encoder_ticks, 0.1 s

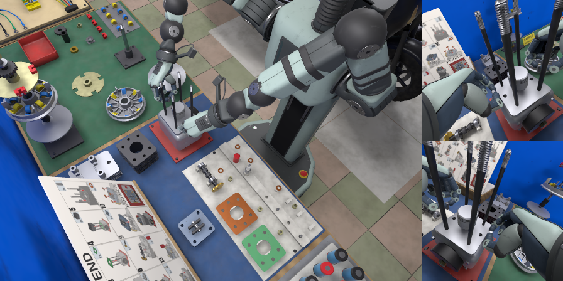R joints 142 67 46 129 41 4 -18, 463 -189 126, 1 50 -87, 100 -1 0, 0, tips 14 29 90, 16 46 92, 5 37 57, -8 35 51. L joints 153 -9 28 115 -5 9 32, 473 -79 128, -6 -50 -86, -99 12 0, 0, tips 15 -29 90, 16 -46 92, 6 -37 56, -8 -35 50. Torso joints 661. Base. Camera 744 301 880, -34 -35 -88, -76 65 4
3664,2810,2576,3516,2516,2089,1843,0,14,29,90,16,46,92,5,37,57,-8,35,51,3784,1941,2368,3360,1995,2155,2410,0,15,-29,90,16,-46,92,6,-37,56,-8,-35,50,661,0,0,2048

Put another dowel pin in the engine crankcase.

3639,2774,2580,3523,2495,2121,1871,0,15,32,89,17,43,90,5,37,56,-8,35,51,3751,1939,2413,3338,2048,2159,2415,0,15,-32,89,17,-42,90,6,-37,57,-8,-35,50,659,0,0,2048
